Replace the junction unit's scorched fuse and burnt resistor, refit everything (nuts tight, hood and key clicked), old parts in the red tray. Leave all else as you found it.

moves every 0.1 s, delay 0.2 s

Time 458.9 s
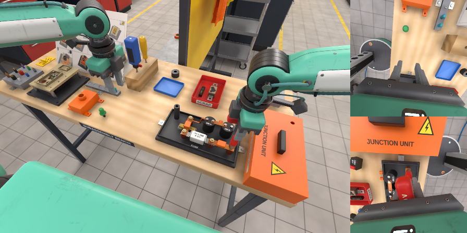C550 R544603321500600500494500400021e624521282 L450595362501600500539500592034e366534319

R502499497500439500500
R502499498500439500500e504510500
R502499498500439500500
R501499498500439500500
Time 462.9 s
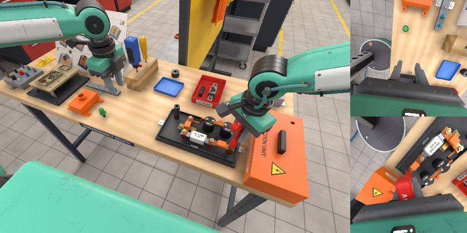C550 R546606321499600501462499592021e618508280 L450594362501600500539500592034e366534319

R501489498499510500500e497492496
R501491499500478500500
R501495500500453500500
R500499500500441500500
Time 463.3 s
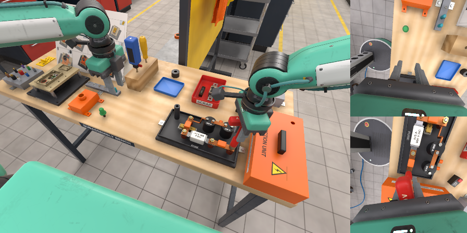C550 R546603321499600500498500600021e615502279 L450594362501600500539500592034e367534319

R499500500500439501500
R499499500500439501500e509518504
R499499500501440501500
R499498499501440500500
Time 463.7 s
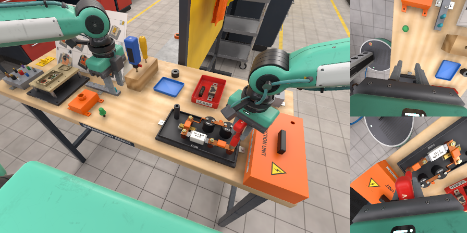C550 R545603321499600499424500565021e619509280 L450594362501600500539500592034e367534319

R500499498500439500500e506515504
R500499499500439500500
R499499499500439501500 L501499499
R499499498500439501500e505513502
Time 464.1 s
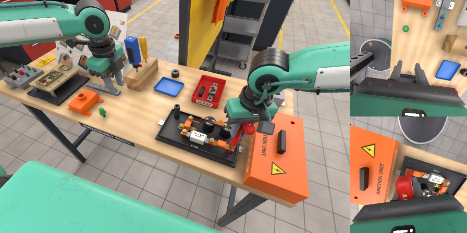C550 R545603321500600500402500482021e622516281 L450594362501600500539500592034e366534319

R499499497500440500500
R500499497500440500500
R500499497500439500500
R501499497500439501500e504512501
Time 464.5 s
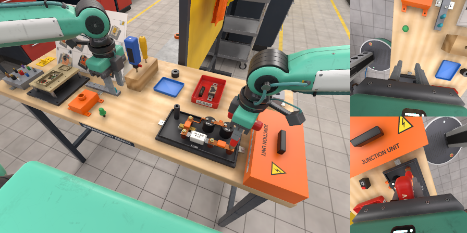C550 R544603321500600500451500413021e624521282 L450594362501600500539500592034e367534319

R501499497500439501500
R501499498500439500500
R501499498500439500500e503510501
R501499498500439500500
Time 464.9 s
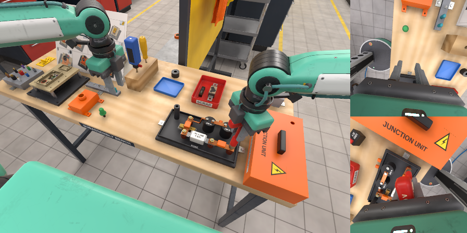C550 R544603321500600500538500407021e627526283 L450595362501600500539500592034e367534319

R502499498500439500500
R502499498500439500500e504510500
R502499498500440500500
R502499499500440500500e503508500
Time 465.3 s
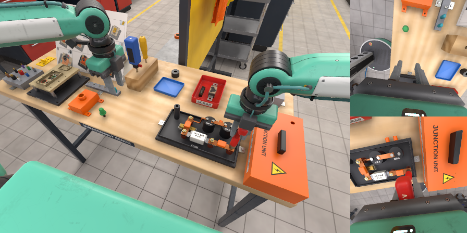C550 R545603320500600500596500471021e628531283 L450594362501600500539500592034e367534319

R501499499500443500500
R501501499500463500500
R501504499
R501505499
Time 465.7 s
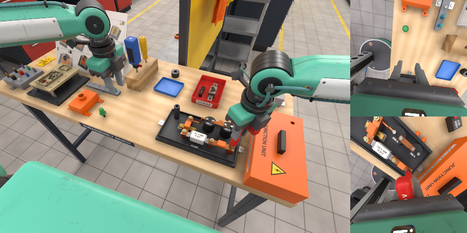C550 R545603320500600500586500551021e629534283 L450594362501600500539500592034e367534319

R500505498e500502501
R500503498
R500501498500499500500
hold
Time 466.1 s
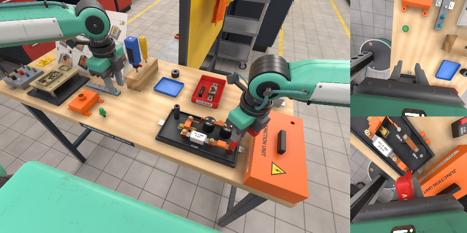C550 R545606320500600500584500555021e629536283 L450595362501600500539500592034e367534319

hold
R500499498500524501500
R500499498500548501500e499493499
R499499498500557500500
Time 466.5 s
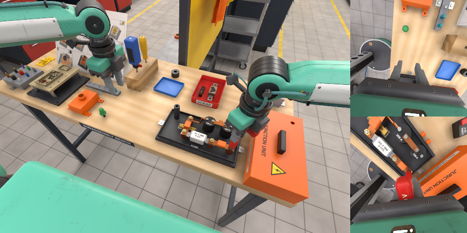C550 R545606320500600500585500553021e629536283 L450595362501600500539500592034e367534319

R499498498500558500500
R499498499500558500500e497494501
R500499499500558501500
R500499499500558501500e496494501
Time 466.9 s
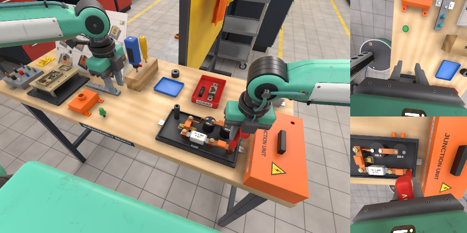C550 R545606320500600501596500473021e628533283 L450594362501600500539500592034e367534319

R500499499500558500500
R500499499500558500500e496492501
R500499500500558500500
R500499500500558500500e496492501
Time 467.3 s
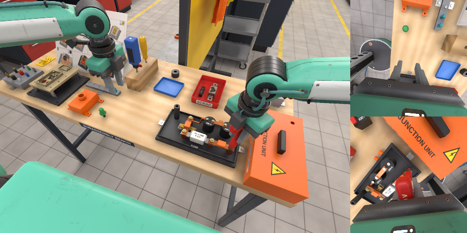C550 R544606321500600500543500410021e627530284 L450594362501600500539500592034e367534319

R500499499500558500500
R501499499500558500500e497491499
R501499499500558500500
R501498499500559500500
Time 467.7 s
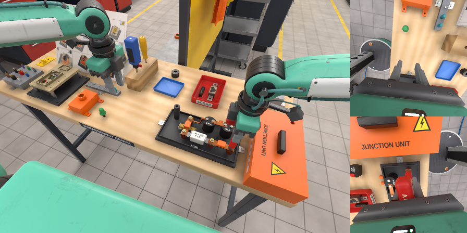C550 R544606321500600500461500408021e626527284 L450595362501600500539500592034e367534319

R501499499500556500500e496491500
R501499499500544500500
R501499499500532500500
R501499498500526500500
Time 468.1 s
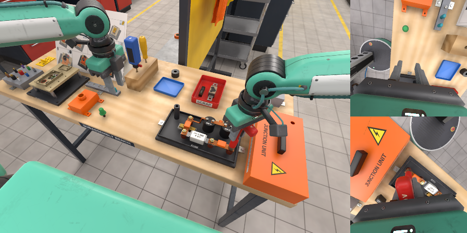C550 R545606322500600500406500465021e624523283 L450594362501600500539500592034e366534319

R501499498500525500500
R501499498500525500500e498494499
R501499498500525500500
R501499498500525500500
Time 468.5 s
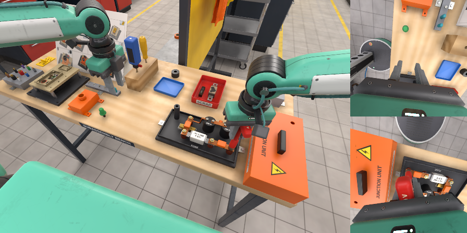C550 R545606322500600500400500504021e624521283 L450595362501600500539500592034e367534319

R501499498500525500500
R501499498500526500500
R501499498500525500500
R501499499500520500500e497495500
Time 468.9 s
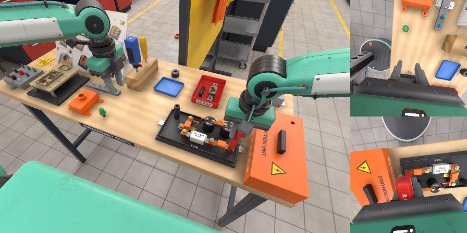C550 R545606321500600500409499541021e623518282 L450594362501600500539500592034e367534319

R501499499499515500500
R501499499499513500500
R501499499499512500500
R501499499500511500500
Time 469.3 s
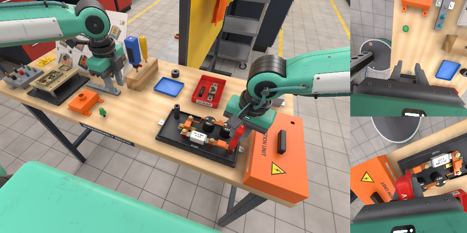C550 R545606321500600500419500558022e622516282 L450594362501600500539500592034e367534319

R501499499500498500500
hold
hold
hold
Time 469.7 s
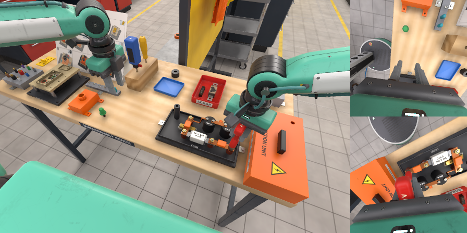C550 R545606321500600500421500561022e622516282 L450594362501600500539500592034e367534319

hold
R500493499501499500500
R500486499
R500479499501497500500
R499477499500492500500
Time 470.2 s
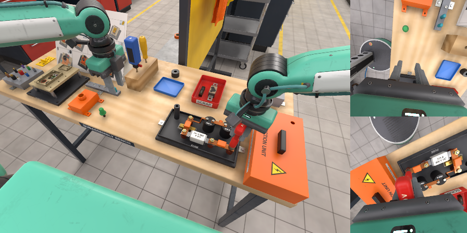C550 R545604321500600500420499560021e622515281 L450594362501600500539500592034e367534319

R497480500500473500500
R494486501500454500500e500506504
R492491502500444500500e499510507
R491495502500442500500e498513509
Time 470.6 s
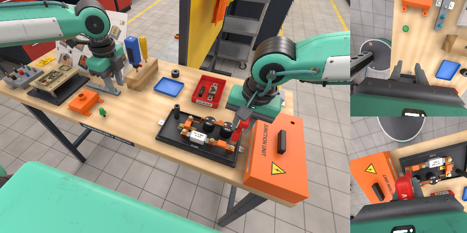C550 R544597322500600501407499536021e623514280 L450594362501600500539500592034e367534319

R492497501500442500500e499514509
R492497501500442500500e499514509
R492497501500442501500e497514509
R492497501500442501500e496514509
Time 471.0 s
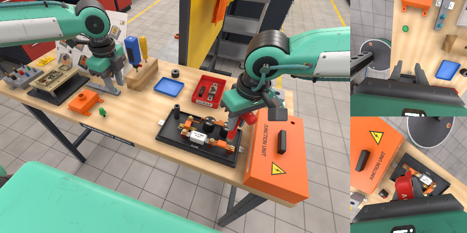C550 R540595323500600500411500454021e622518283 L450594362501600500539500592034e367534319

R492497502500442500500e497514509
R492497502500442500500e496513509
R492497501500442500500e496513509
R492497501500442501500e496512508
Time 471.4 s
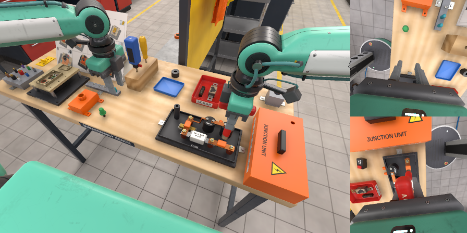C550 R537594324500600500476500403021e621523286 L450594362501600500539500592034e367534319

R492497501500442501500e495512508
R492497501500442500500e494512509
R492497501501442500500e493511509
R492497502500443500500e494510508
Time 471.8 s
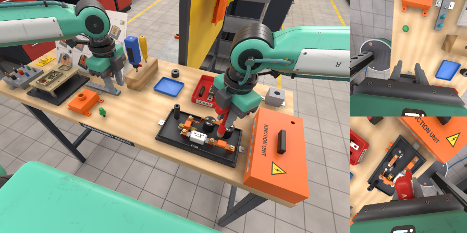C550 R533593325499600499557500418021e619528290 L450594362501600500539500592034e367534319

R494498501500452500500e494510507
R495498500500465500500e496507505
R498498499500481500500
R500498499500493500500
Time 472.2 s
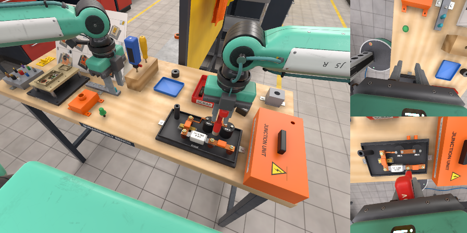C550 R530592326500600499598500478021e617532293 L450594362501600500539500592034e367534319

hold
hold
R500503498501490500500
R501507499501478500500
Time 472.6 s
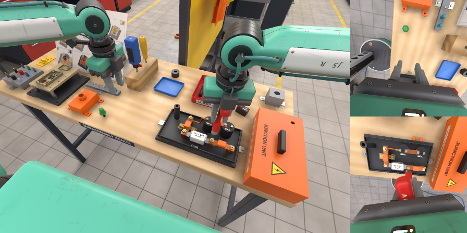C550 R530592327500600499599500490021e616533294 L450594362501600500539500592034e367534319

R501511499500466500500
R502514499500458500500
R502516499500453500500e502516502
R502515499500454500500e500513502
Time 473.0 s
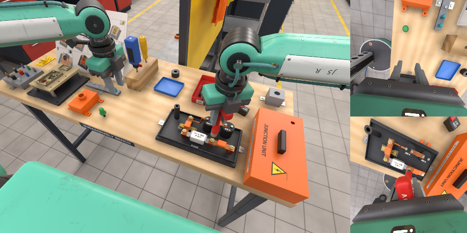C550 R530596327500600500596500526021e617536294 L450594362501600500539500592034e367534319

R501512499500463500500e502511501
R500509499500474500500e502510501
R501507499501486500500e500507501
R501507498e501504500
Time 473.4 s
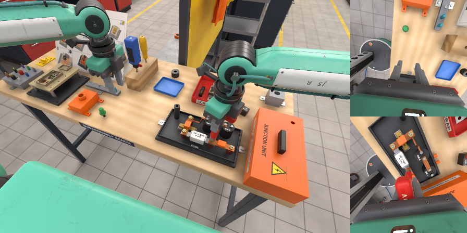C550 R530602327500600500565500576021e617542295 L450594362501600500539500592034e367534319

R501504498500499500500
hold
hold
R500498498500524500500
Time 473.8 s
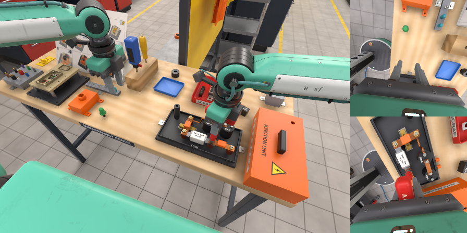C550 R530605327500600500559500581021e617544295 L450594362501600500539500592034e367534319

R500498498500548501500
R499499498500558501500e499495500
R499499498500559500500
R499499498500559500500
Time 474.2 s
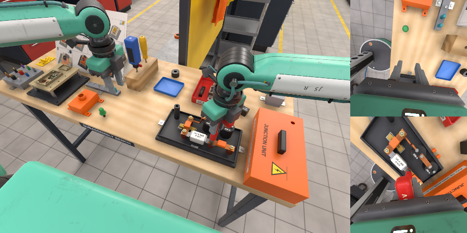C550 R530605327500600500588500548021e617544295 L450594362501600500539500592034e367534319

R499499498500559501500
R500499499500559501500e498495500
R500499499500559501500
R500499499500559500500
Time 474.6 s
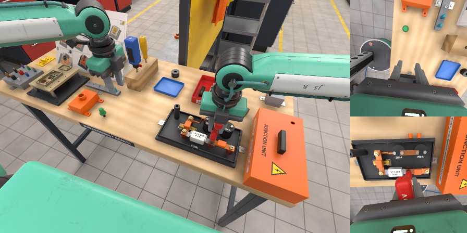C550 R530605327500600500594500465021e617542295 L450594362501600500539500592034e367534319

R500499499500559500500e499494500
R500499499500559500500
R500499499500559500500
R500498499500559500500e498493500
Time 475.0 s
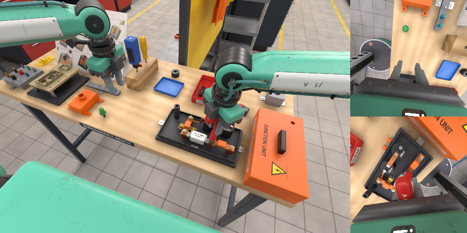C550 R529605327500600500534500406021e616539295 L450594362501600500539500592034e367534319

R501498499500559501500
R501499499500558500500
R501499499500558500500e499492499
R501499499500559500500
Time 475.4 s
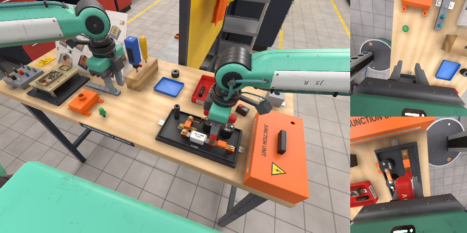C550 R529605327500600500451500413021e615536295 L450594362501600500539500592034e367534319

R501499498500559500500
R501499498500559500500
R501498498500559500500e497489499
R501498498500559500500
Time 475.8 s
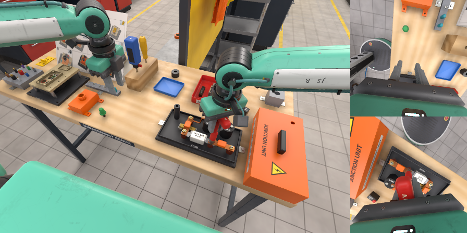C550 R530605328500600500402500480021e615532294 L450594362501600500539500592034e367534319

R501498498500559500500
R501499498500559500500
R501499498500559500500e496490499
R501499497500559500500
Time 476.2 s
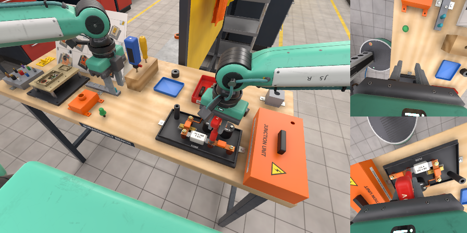C550 R530606328500600501421500562021e614528294 L450594362501600500539500592034e367534319

R501498497500555501500e495488498
R501493498500535501500
R501488498499509500500
R500490499499478500500
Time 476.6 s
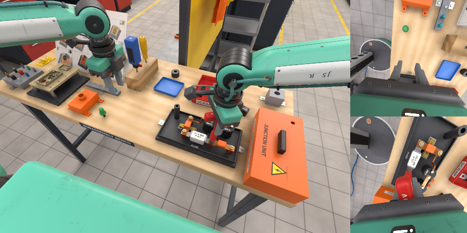C550 R530605327500600501490499599021e612523293 L450594362501600500539500592034e367534319

R500496500500453500500
R501499500500441500500
R501499499500440500500
R500499499501440501500e503512502
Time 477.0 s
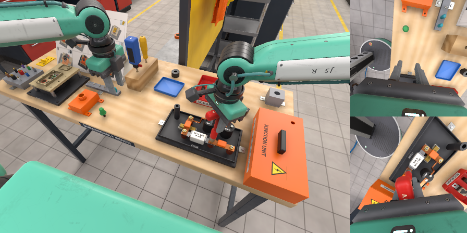C550 R530603327500600500451500587021e613523293 L450594362501600500539500592034e367534319

R499499499500439501500
R499498499500439500500
R499499499500439500500
R499499498501439500500
